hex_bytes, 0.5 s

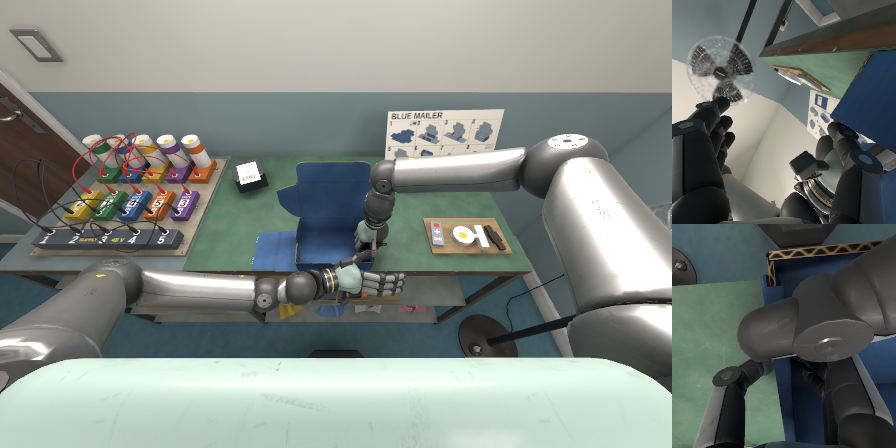R 110 661 374, 0 100 1, -100 0 -1, 5, tips 0 -11 144, 23 12 145, 0 12 145, -23 12 146. L 130 569 263, 92 21 34, -39 39 83, 113, tips 0 62 147, 23 -68 146, 0 -68 147, -23 -68 146. Base. Head 0 54. Camera 680, 0 81 58, 100 0 0

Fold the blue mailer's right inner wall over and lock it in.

8048037FD800800800FFF80080080080080080080080080080080080084D81F8188008008000008008757C0800800800800800800800800800800800800800800
